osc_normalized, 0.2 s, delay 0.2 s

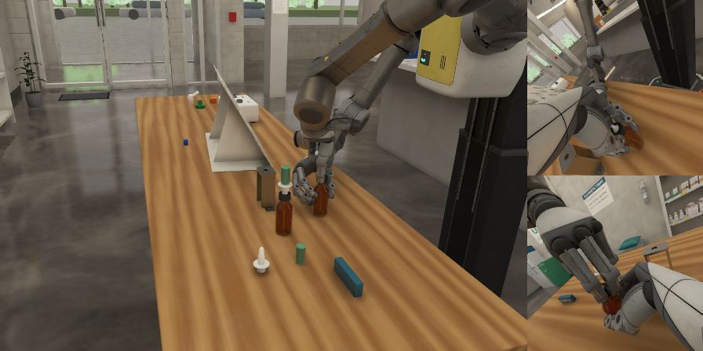R 494 243 54, -16 86 -47, 98 19 0, 31, tips 14 25 134, 25 71 135, 7 73 135, -11 71 131. L 493 244 103, 1 -1 -100, 36 93 -1, 19, tips 16 -33 134, 26 -68 135, 6 -68 135, -11 -44 67. Base. Camera 752 1196 500, -11 -92 -38, -99 12 1

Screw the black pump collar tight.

[0.002, -0.002, 0.000, 0.000, 0.000, 0.000, 0.69, 0.000, 0.000, 0.000, 0.000, 0.000, 0.000, 0.000, 0.000, 0.000, 0.000, 0.000, 0.000, -0.003, -0.002, -0.001, 0.002, -0.008, -0.591, 0.92, 0.000, 0.000, 0.000, 0.000, 0.000, 0.000, 0.000, 0.000, 0.000, 0.000, -0.003, -0.006, 0.000, 0.000, 0.000]
